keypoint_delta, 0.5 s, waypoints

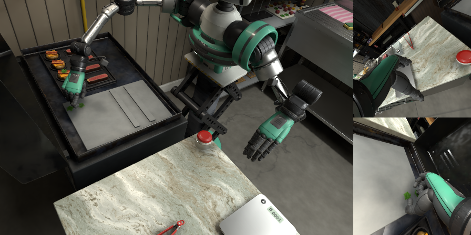R -298 816 807, 0 100 0, -17 0 -99, 22, tips 17 21 106, 17 72 107, 7 44 74, -10 40 66, -21 39 59. L 362 654 533, 0 100 0, 76 0 65, 96, tips 15 12 123, 21 -106 124, 4 -106 125, -13 -107 122, -28 -104 102. Base. Camera 848, 10 72 69, 99 -14 0

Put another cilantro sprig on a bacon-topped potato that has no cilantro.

R501521503498500496501501505t500501500i500500500m500500499r500500499l500500500 L500500500 B500500500
